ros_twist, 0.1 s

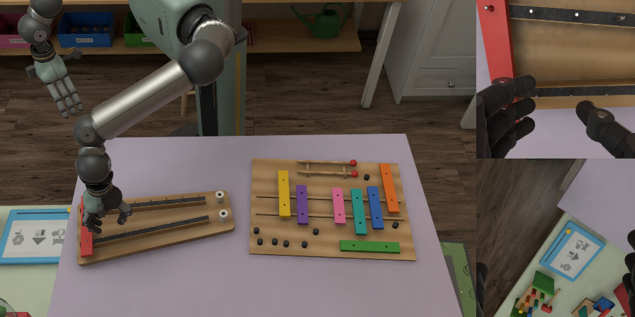R 484 40 204, 0 0 -100, 0 100 0, 126, tips 0 -75 145, 23 74 147, 0 74 147, -23 74 147. L 571 433 109, 4 -2 -100, -84 54 -5, 38, tips 0 29 145, 23 -27 147, 0 -27 147, -23 -27 147. Base. Camera 734 1154 1210, -39 -48 -79, -78 63 1

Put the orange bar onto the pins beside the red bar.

right_twist: {linear: {x: 0.000, y: 0.000, z: 0.000}, angular: {x: 0.00, y: 0.00, z: 0.00}}
right_gripper: {position: 0.126}
right_thumb: {thumb_x: 0.000, thumb_y: 0.000, thumb_z: 0.000}
right_index: {index_x: 0.000, index_y: 0.000, index_z: 0.000}
right_middle: {middle_x: 0.000, middle_y: 0.000, middle_z: 0.000}
right_ring: {ring_x: 0.000, ring_y: 0.000, ring_z: 0.000}
left_twist: {linear: {x: -0.076, y: 0.053, z: -0.002}, angular: {x: 0.00, y: 0.00, z: 0.00}}
left_gripper: {position: 0.038}
left_thumb: {thumb_x: 0.000, thumb_y: 0.000, thumb_z: 0.000}
left_index: {index_x: 0.000, index_y: 0.000, index_z: 0.000}
left_middle: {middle_x: 0.000, middle_y: 0.000, middle_z: 0.000}
left_ring: {ring_x: 0.000, ring_y: 0.000, ring_z: 0.000}
cmd_vel: {linear: {x: 0.000, y: 0.000}, angular: {z: 0.00}}
